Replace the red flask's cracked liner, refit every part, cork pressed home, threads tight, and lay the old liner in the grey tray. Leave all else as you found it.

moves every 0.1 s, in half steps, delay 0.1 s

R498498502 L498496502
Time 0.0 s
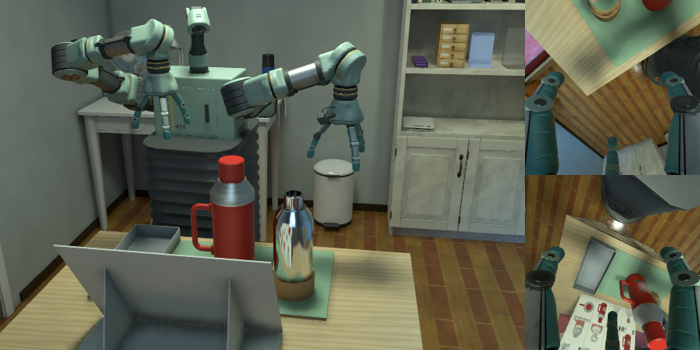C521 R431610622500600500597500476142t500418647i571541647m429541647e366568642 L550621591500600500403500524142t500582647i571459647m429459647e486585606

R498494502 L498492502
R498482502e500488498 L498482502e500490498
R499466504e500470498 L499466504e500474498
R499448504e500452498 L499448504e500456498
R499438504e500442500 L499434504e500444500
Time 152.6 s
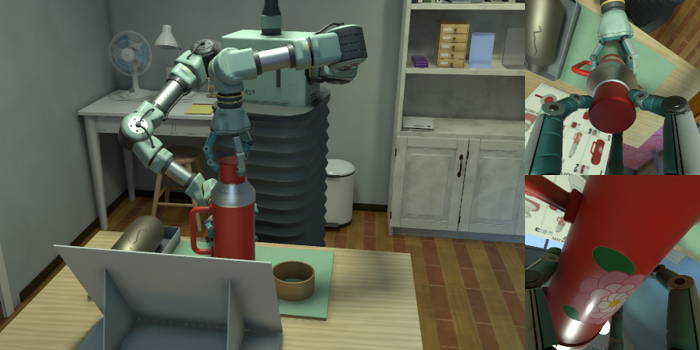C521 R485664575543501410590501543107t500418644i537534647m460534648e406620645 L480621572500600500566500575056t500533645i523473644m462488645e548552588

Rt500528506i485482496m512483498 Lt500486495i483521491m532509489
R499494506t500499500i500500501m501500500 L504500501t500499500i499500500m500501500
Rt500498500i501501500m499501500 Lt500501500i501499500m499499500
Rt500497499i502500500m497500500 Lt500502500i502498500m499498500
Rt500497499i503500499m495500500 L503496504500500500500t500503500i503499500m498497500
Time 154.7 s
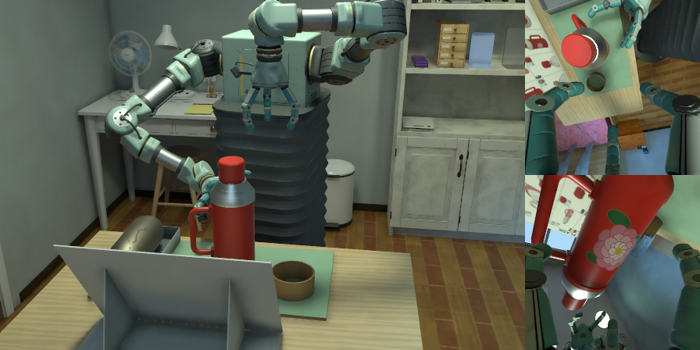C521 R478655594545501411589501545142t500406639i581547640m419547640e393617655 L504595579500600500490500599089t500552646i546473646m454474647e573539594

R494462552e477496525
R499474533
R499486516
hold
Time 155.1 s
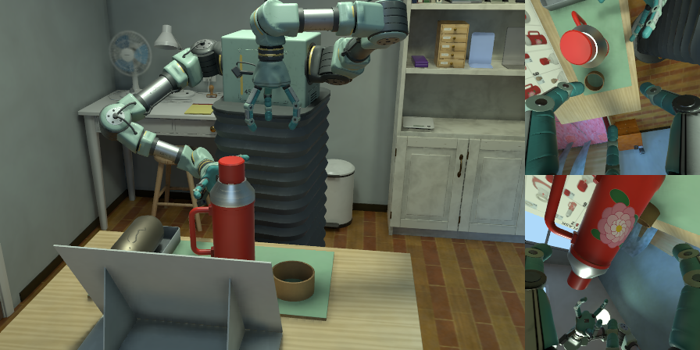C521 R477649603545501411589500545142t500406639i581547640m419547640e388617661 L504595580500600500488500599089t500552646i546473646m454474647e573539594

hold
hold
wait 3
R505498503
hold
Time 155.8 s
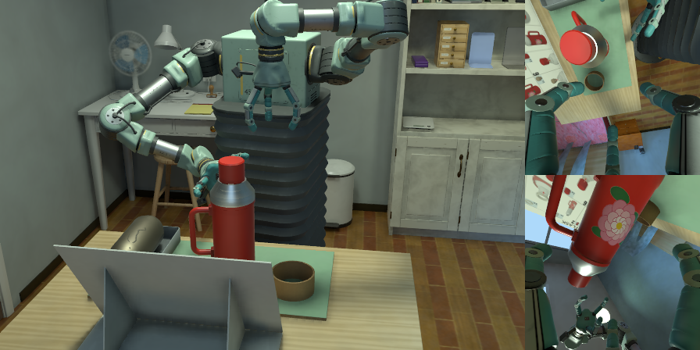C521 R477648603546500411589500546142t500406639i581547640m419547640e388617661 L504596580500600500488500599089t500552646i546473646m454474647e573539594

hold
hold
hold
hold
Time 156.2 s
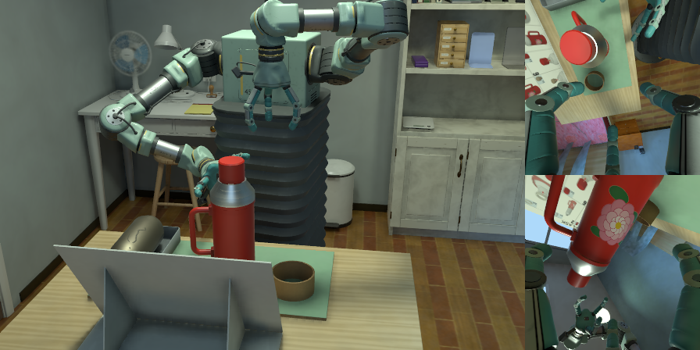C521 R477648603546500411589501546142t500406639i581547640m419547640e388617661 L504596580500600500488500599089t500552646i546473646m454474647e573539594

hold
hold
hold
hold
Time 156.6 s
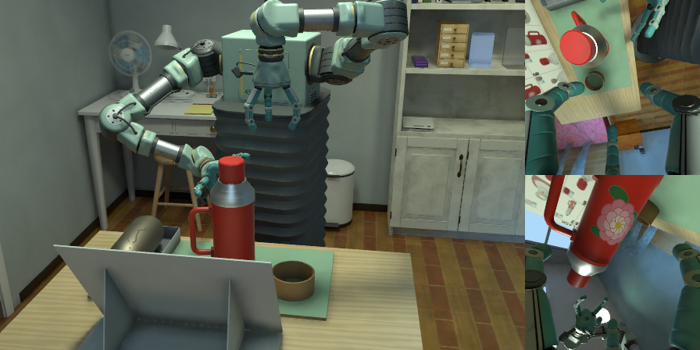C521 R477648603546500411589500546142t500406639i581547640m419547640e388617661 L504596580500600500488500599089t500552646i546473646m454474647e573539594

hold
hold
hold
hold
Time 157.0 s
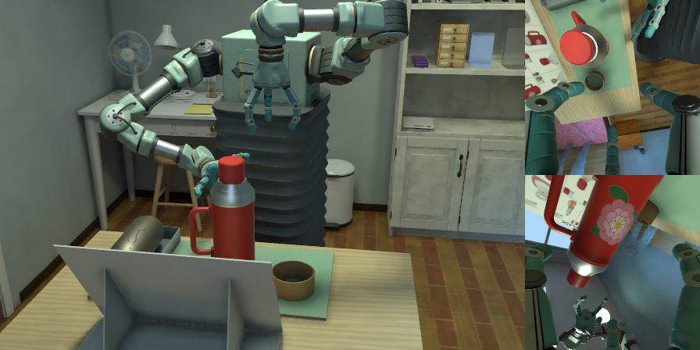C521 R477648603546500411589500546142t500406639i581547640m419547640e388617661 L504596580500600500488500599089t500552646i546473646m454474647e573539594

done
